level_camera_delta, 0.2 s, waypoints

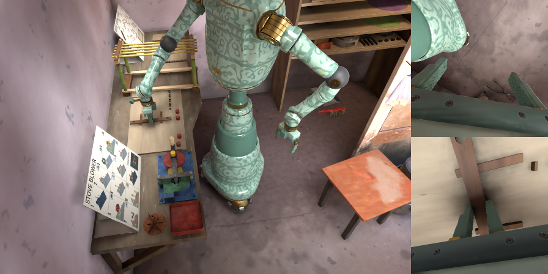R -369 1187 1257, -1 100 -1, -12 1 99, 23. L 374 1224 1072, -7 100 0, 54 4 -84, 110. Base. Camera 2020, -3 73 68, 100 4 0

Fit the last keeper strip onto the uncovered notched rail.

R500484500500500500477 L500500500 B500500500
